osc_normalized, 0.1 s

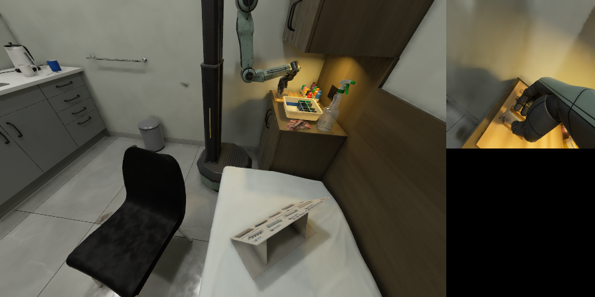R 434 230 892, 0 6 -100, -10 99 6, 21, tips 20 36 148, 31 75 150, 9 76 150, -14 48 79. Base. Camera 164 -1278 1375, -11 78 -62, 99 17 3

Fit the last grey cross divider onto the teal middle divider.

[0.000, 0.002, -0.031, 0.000, 0.000, 0.000, 0.77, 0.001, 0.007, 0.000, 0.000, -0.012, 0.000, 0.000, -0.012, 0.000, 0.000, 0.000, 0.000, 0.000, 0.000, 0.000]
